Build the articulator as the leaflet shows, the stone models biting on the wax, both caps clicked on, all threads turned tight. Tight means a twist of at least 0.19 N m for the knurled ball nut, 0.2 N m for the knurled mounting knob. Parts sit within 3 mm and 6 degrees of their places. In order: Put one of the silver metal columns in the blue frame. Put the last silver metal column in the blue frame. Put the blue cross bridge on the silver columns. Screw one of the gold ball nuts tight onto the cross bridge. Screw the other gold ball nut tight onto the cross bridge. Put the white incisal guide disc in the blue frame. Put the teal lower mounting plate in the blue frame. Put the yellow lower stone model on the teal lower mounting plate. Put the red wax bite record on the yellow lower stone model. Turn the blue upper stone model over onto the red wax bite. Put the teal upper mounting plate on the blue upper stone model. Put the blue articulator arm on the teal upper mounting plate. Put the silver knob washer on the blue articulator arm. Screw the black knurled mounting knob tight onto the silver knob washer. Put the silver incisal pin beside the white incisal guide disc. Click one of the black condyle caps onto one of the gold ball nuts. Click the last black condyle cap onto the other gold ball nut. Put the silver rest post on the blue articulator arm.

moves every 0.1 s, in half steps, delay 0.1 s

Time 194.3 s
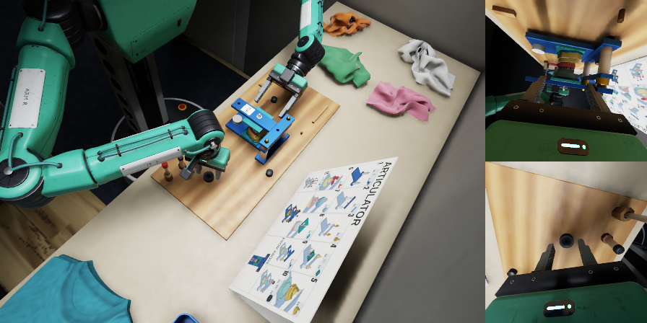C561 R488698345500600499405500530048e401641311 L531677392445547431578499437082e570650523

R498526501 L487510487
R498514501 L492506494
hold
hold
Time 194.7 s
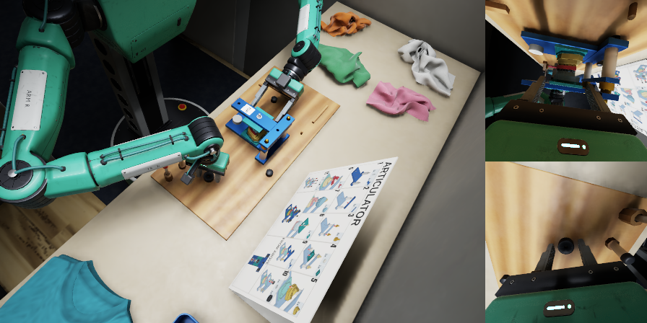C561 R488703345500600500404500530048e401643312 L529679389445546431578499437082e570651520

R498500501500500500460 L498500501500500500460
R498500501500500500460 L498500501500500500460
R500500500500500500461 L498500501500500500460
L498500501500500500490
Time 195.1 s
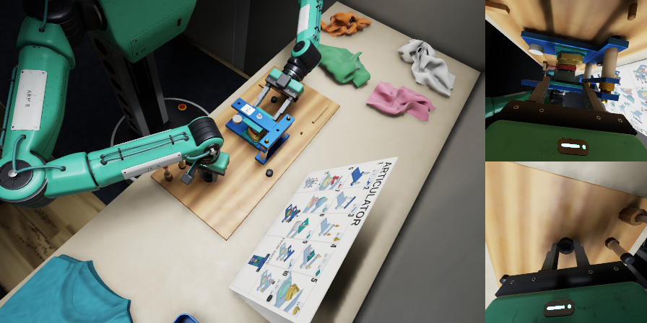C561 R488703345500600500404500530030e401643312 L529679389445546431578499437065e570651520

L498500501500500500490
L498500501500500500490
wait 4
R500486503
R504470507499496498500
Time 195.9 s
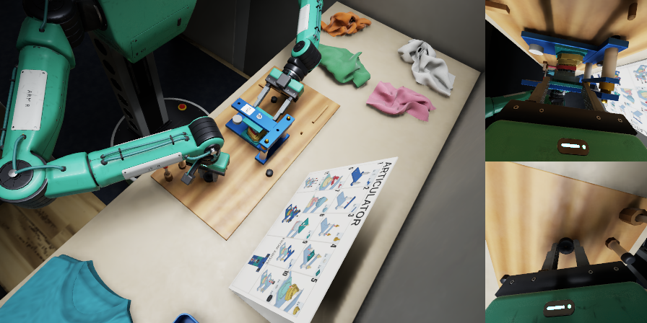C561 R488702345500600500404500530030e401643312 L529679389445547431578499437065e570651520

R520454525497486500500
R537446545498474501500
R551442559500466500500e578472506
R555444563500464500500
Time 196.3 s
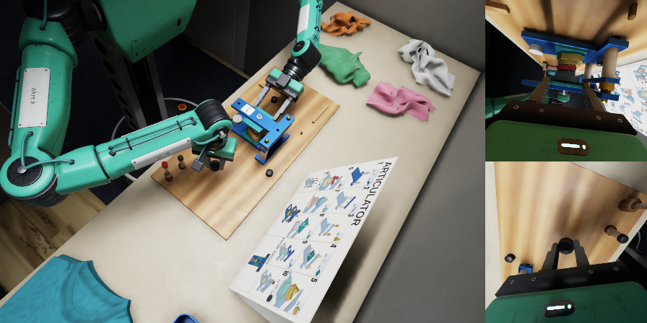C561 R494692352500600499401501517030e407640312 L529679389445547431578499437065e570650520

R557446565500464500500
R555446566500462500500
R555446566500462500500
R557446565500462500500
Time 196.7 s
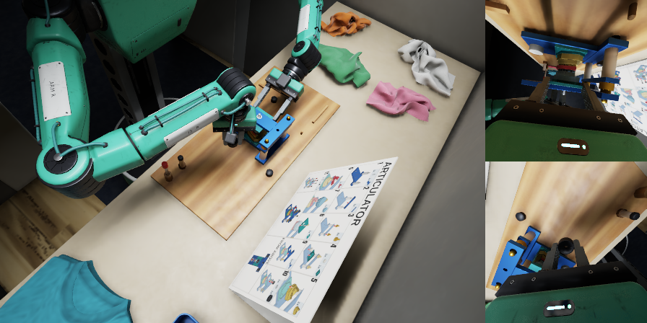C561 R506680365500600499401500489030e425635315 L529679389444547431578499437065e570651520

R557448565500462500500
R553456560500464500500
R548472554500468497500
R539490543500476497500
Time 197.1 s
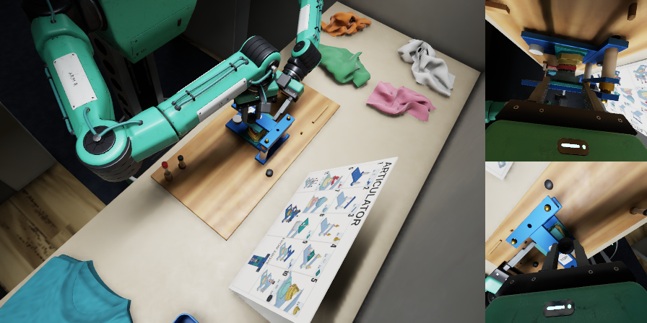C561 R519670378500600500407500462030e443629322 L529679389445547431578499437065e570651520

R525506526500486500500e532494520
R512514511500494500500
R504510505
hold
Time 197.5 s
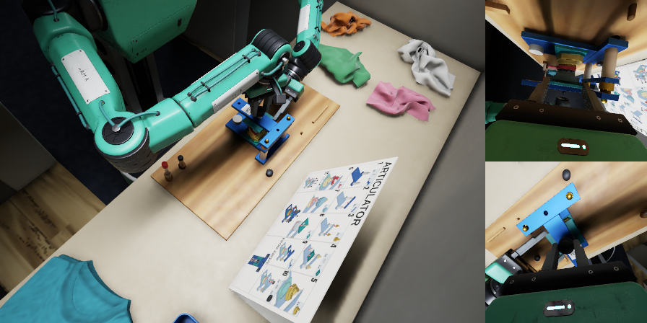C561 R524670383500600500411500454030e451628327 L529679389445546431578499437065e570651520

hold
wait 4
R498506501
R500512500
R500514500
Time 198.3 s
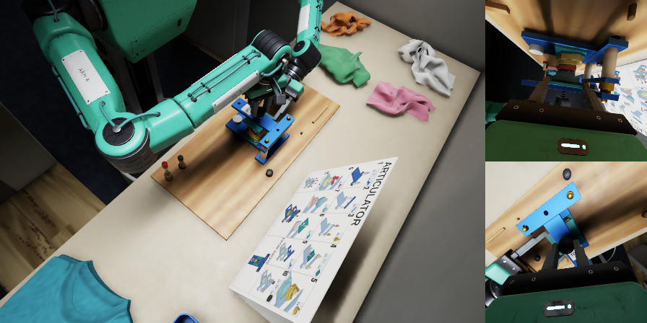C561 R524671384500600500411500454030e451629327 L529679389445547431578499437065e570651520

R498514501
R498512501
R497512500
R497506500
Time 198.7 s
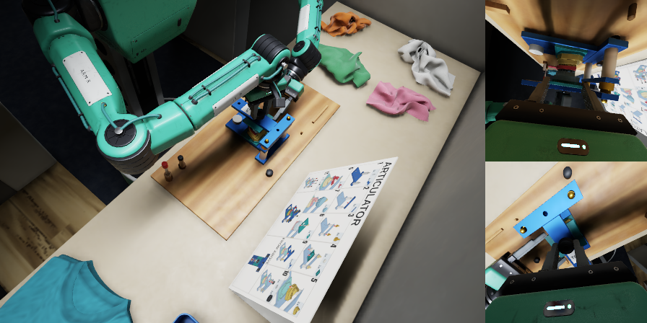C561 R524674384500600500411500454030e451630327 L529679389445547431578499437065e570651520

R497504500500500500500
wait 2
R497504500500516500500
R497504500500536500500
R497504500500566500500
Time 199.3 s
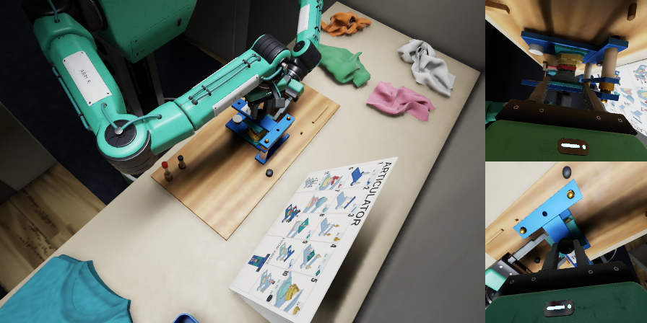C561 R524674384500600500411500455030e451630327 L529679389445547431578499437065e570651520

R497504500501592502500
R497504500501606502500e500500500
R497504500500610500500
R497504500500610500500
